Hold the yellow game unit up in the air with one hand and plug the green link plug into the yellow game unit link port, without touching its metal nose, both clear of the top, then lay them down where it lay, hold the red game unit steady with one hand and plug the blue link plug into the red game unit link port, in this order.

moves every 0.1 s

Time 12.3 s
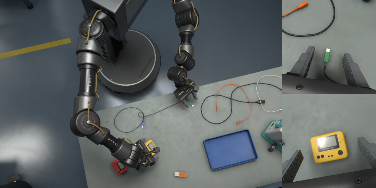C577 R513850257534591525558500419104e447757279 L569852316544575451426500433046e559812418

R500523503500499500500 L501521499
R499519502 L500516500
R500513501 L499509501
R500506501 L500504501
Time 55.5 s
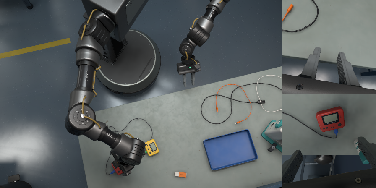C577 R473828239471594481554500416104e445742280 L564841338513570430402499481032e596782435

hold
hold
hold
hold
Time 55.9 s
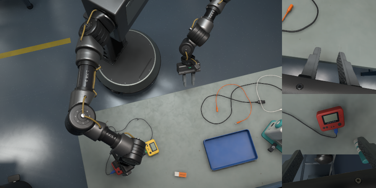C577 R473828239471594481554500416104e445742281 L564841338513570430402499481032e596782435

hold
hold
hold
hold
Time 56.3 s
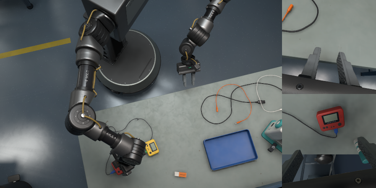C577 R473828239471594481554500416104e445742281 L564841338513570430402499481032e596782435

hold
hold
hold
hold
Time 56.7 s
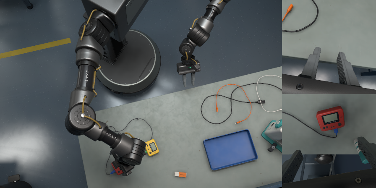C577 R473828239471594481554500416104e445742281 L564841338513570430402499481032e596782435

done
